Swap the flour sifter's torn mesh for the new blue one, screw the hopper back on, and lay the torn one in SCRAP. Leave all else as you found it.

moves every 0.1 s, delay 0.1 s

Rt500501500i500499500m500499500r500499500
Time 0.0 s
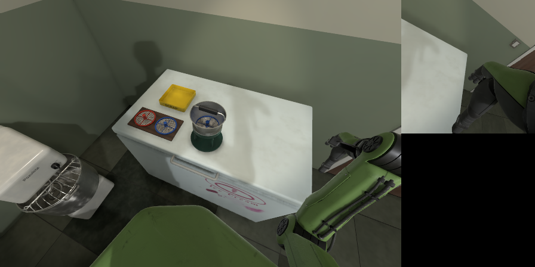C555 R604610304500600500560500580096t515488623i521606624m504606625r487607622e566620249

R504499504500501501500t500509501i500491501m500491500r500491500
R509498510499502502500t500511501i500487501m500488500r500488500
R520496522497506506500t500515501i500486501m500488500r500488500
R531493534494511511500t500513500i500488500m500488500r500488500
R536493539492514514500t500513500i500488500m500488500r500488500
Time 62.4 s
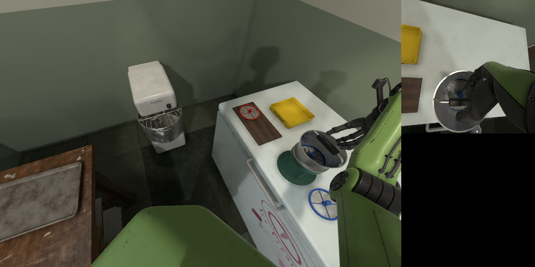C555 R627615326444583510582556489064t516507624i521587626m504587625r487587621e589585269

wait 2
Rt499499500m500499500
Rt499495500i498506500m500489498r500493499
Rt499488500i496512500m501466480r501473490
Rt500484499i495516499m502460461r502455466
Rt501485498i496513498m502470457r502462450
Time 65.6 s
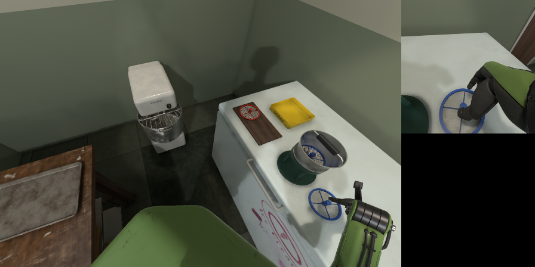C555 R640663278499590543596513475031t515515624i515579625m506543574r490540566e573626204

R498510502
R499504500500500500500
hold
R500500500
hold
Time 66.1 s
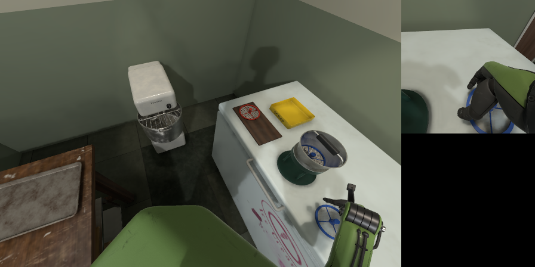C555 R639667279498590544596514476031t515515624i515579625m506543574r490540566e571627204

hold
hold
R500495493500502500500
R501491485500505499500
R501490471500509499500
R500492462499512500500
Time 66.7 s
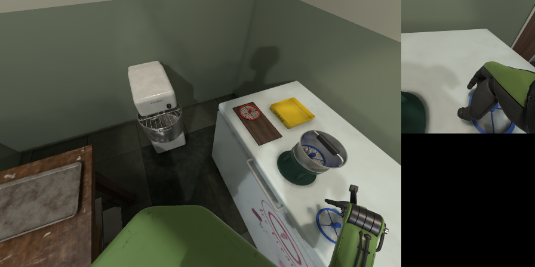C555 R640666276500590544595514473031t515515624i515579625m506543574r490540566e572627202

R498500461500511500500
R497507468500509500500
R497510479500506501500
R498507489
R499505496500501500500
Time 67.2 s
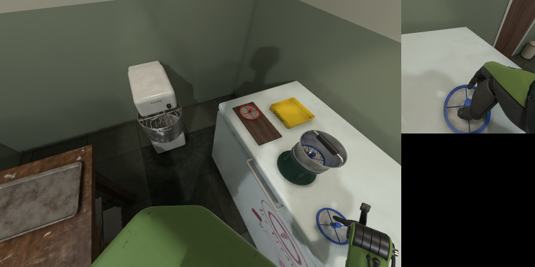C555 R639666260507590543589514457031t515515624i515579625m506543574r490540566e572624188

hold
hold
hold
R500503500t500506500i500495500
R500508500500499500500
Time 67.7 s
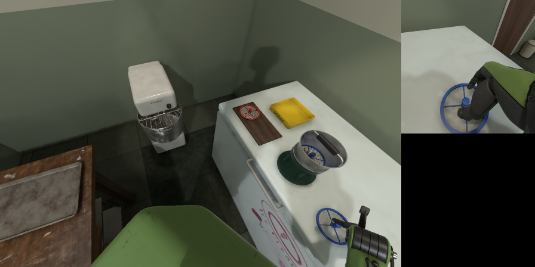C555 R639667258507590543589514456031t515515624i515579625m506543574r490540566e571624187

R500515499500497500500t500506500i500495500
R500519499500496500500t500505500i500495500
R500518499500496500500t500504500i500495500
R500513499t500504500i500495500
R500506499500499500500t500504500i500495500
